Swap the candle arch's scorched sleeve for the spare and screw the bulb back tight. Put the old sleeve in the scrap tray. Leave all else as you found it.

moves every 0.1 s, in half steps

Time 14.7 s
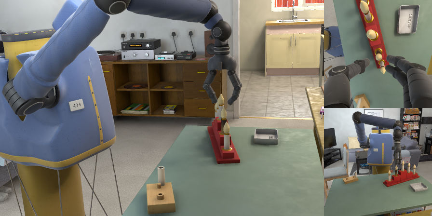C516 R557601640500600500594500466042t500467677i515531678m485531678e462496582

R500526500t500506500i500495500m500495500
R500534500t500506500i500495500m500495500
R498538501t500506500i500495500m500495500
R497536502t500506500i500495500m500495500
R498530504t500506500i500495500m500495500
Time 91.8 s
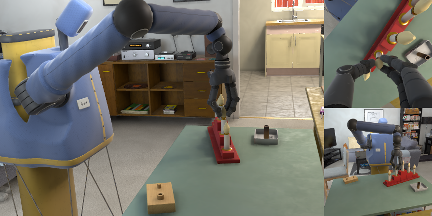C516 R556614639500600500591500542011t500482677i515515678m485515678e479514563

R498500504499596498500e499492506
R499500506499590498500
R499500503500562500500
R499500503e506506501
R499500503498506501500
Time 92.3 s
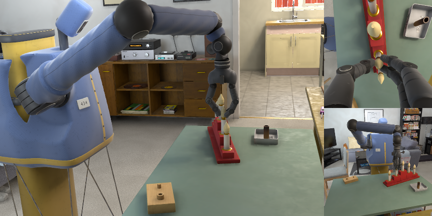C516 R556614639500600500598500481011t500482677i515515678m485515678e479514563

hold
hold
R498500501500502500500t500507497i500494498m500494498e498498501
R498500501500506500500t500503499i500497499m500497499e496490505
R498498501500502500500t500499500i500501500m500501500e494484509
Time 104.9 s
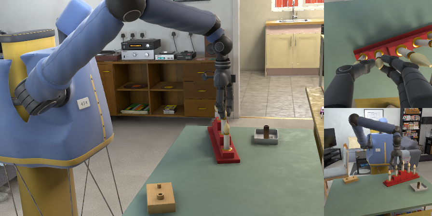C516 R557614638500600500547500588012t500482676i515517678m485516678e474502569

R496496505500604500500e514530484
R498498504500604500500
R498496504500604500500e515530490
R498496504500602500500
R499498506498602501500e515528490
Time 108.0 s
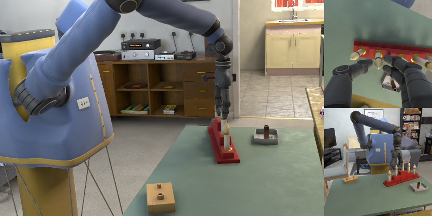C516 R557614639499600500488500599026t500475677i515523678m485524678e471495576

R500498504502396499500
R499498506500394500500e487470532
R500498504500394500500
R500496504500396500500e487470536
R499496503502394499500
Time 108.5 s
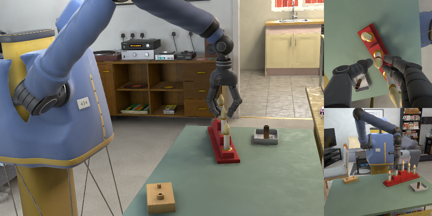C516 R558614639499600500412500548026t500475677i515523678m485524678e467486584

R498498504502392499500e486470537
R498498504500390500500
R499496506499390498500
R498498504500390500500
R498498504502390499500e485474545
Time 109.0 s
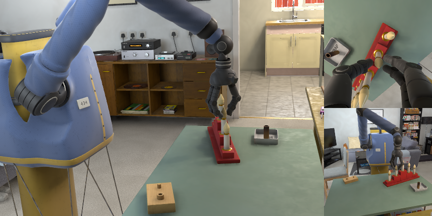C516 R557614640499600499412499452026t500475677i515523678m485524678e463478595

R499498503502390499500
R497496502500400500500
R497498502500440500500
hold
hold
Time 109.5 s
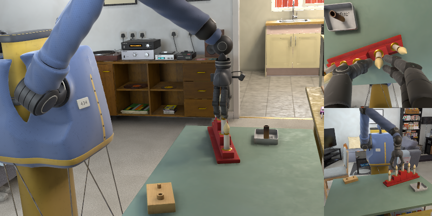C516 R557614640500600500461500408026t500475677i515523678m485524678e460473604

R498498501500500500500
hold
hold
R500496504500504500500t500505500i500496500m500494500
R500498504500508500500e510512482
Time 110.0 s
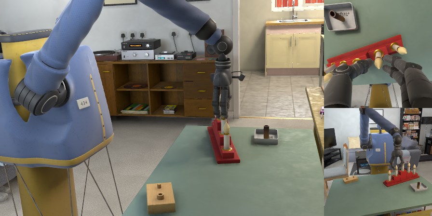C516 R557614640500600500460500408025t500476677i515523678m485523678e460473604

R499498503499512498500t500505500i500496500e512516474
R499498503500516500500t500505500i500496500m500494500e513520468
R498498504500526500500t500505500i500496500m500494500e519530455
R499498503500540500500t500499500i500496500m500494500e530546434
R501498502500566500500t500503499i500499500m500498499e534554429
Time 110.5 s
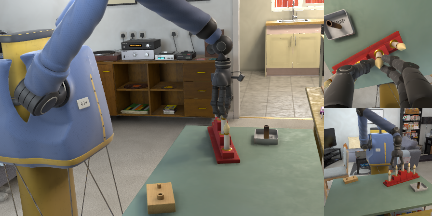C516 R557614640500600500442500419013t500481677i515518678m485516679e463480592

R500498500498590501500t500507497i500495498m500496498
R501498502498602501500t500513495i500493497m500494497
R499498503498602501500t500513495i500493497m500493497
R500498500500602500500t500513495i500492497m500492497e519534467
R497498499500602500500
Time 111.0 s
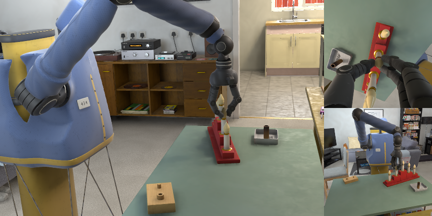C516 R558614640500600500400500493011t500482676i515517678m485514678e468490580

R497496499498604501500
R497498499498604501500
R497498499498604501500e516534476
R496498500500602500500
R496498500500596500500e509518488
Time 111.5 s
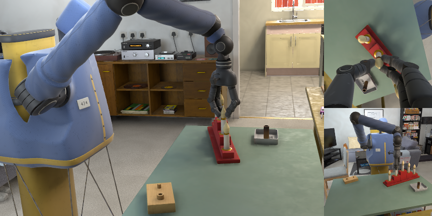C516 R558614639500600500435500576011t500482676i515517678m485514678e472498573

R496498500500590500500
R495498503498590501500e513520490
R495498503498596501500
R496498505500600500500e517532485
R496498505500602500500
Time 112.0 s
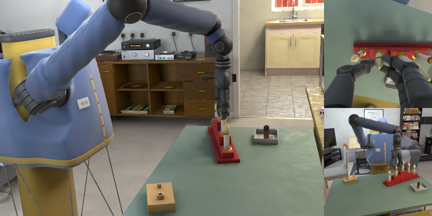C516 R557614638500600500516500599011t500483676i515517678m485514678e474504568

R496498505500604500500e515532486
R494496506500604500500
R494496506500594500500e504506500
R497498507500582500500e491472520
R497496507498568501500e490468522
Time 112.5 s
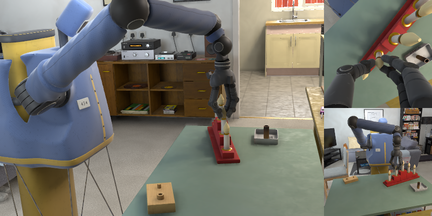C516 R557614639500600500586500551011t500483676i515517678m485514678e475506567

R497496507500552500500e496484512
R499498506500534500500e497492507
hold
hold
R500496504500506500500
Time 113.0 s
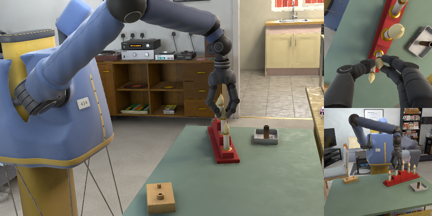C516 R556614639500600499597500526011t500483676i515517678m485515678e474503570

R499496506500538500500t500514494i500489496m500490496e507514493
R499496506502566499500t500515494m500489496
R499496506502554499500
Rm500489495
hold
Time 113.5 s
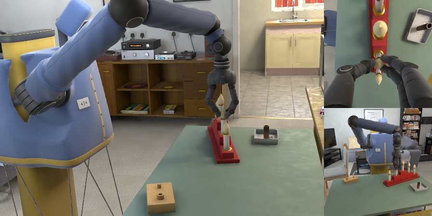C516 R556614639500600500600500492010t500483676i515515677m485515678e475506567

hold
Rt500508497i500496498m500493498
Rt500499500i500499500m500500501
R499494503t500498500i500502500m500501500
Rt500497500i500503500m500502500
Rt500497500i500504500m500504500
Rt500493500i500508500m500509500
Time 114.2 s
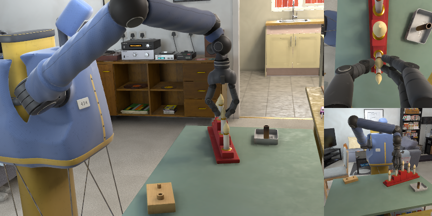C516 R556614639500600500600500492017t500479677i515518678m485518679e475506567

Rt500486500i500516500m500518499
Ri500513500m500514499
Rm500508500
Rm500502500
R499496503e500494507
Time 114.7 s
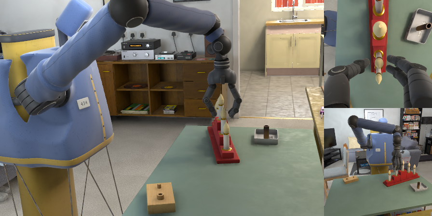C516 R556614639500600500600500492045t500466677i515533678m485533678e475506567

R499486503e494482513
R499468503e485466517
R498444504500500496500e471454518
R495428503499500491500e462452507
R489424502502500480500e449462478
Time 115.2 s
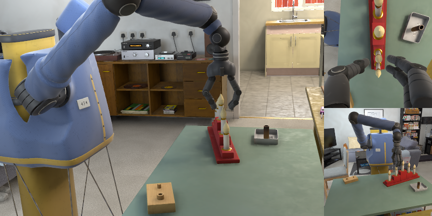C516 R556604640503600500600497492045t500466677i515533678m485533678e469496570

R484430501501500471500
R468438498502500468500e439488437
R462442503503500470500e443496434
R468452501501500476500
R478464502500500481500
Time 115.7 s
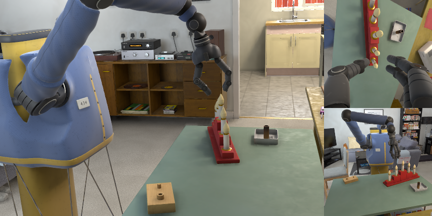C516 R550588639528596501596472491045t500465677i515533678m485533678e453491557

R488476503500500488500
R495484503500500493500
hold
hold
hold
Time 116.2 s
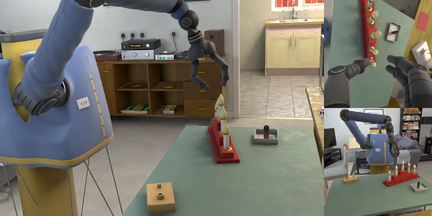C516 R548585639535594501594466491045t500465677i515533678m485533678e450490555

hold
hold
hold
hold
hold
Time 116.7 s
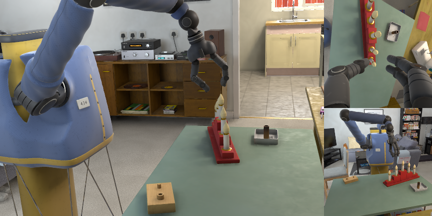C516 R548585639534594501594466491045t500465677i515533678m485533678e449490555

hold
hold
hold
hold
hold
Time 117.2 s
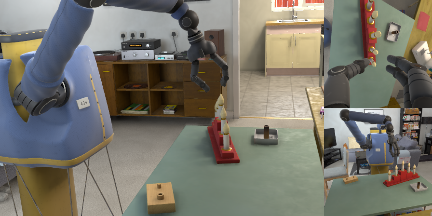C516 R548585639534594501594466491045t500465677i515533678m485533678e449490555

done
